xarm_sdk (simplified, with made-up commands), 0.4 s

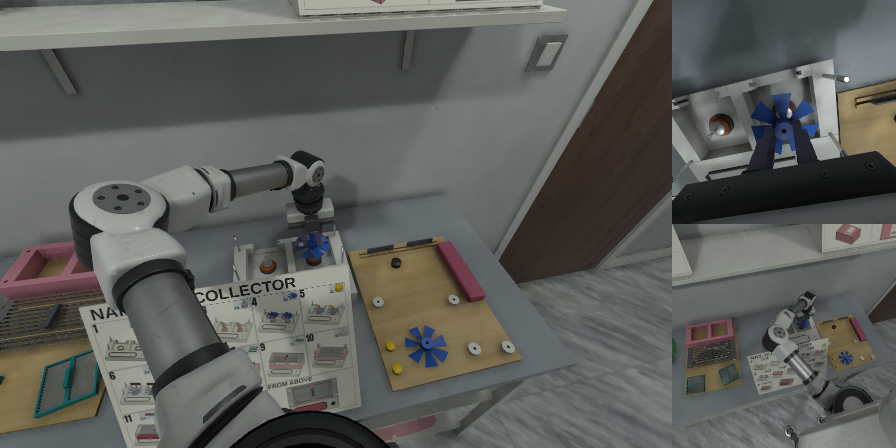R 791 -70 90, 0 0 -100, 0 -100 0, 24. Base. Camera 250 -17 673, 70 -15 -70, -21 -98 0
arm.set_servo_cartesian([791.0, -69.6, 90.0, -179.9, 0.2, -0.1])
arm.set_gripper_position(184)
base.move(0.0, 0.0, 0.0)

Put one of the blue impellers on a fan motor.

arm.set_servo_cartesian([791.8, -70.4, 80.7, -179.9, 0.2, -0.1])
arm.set_gripper_position(114)
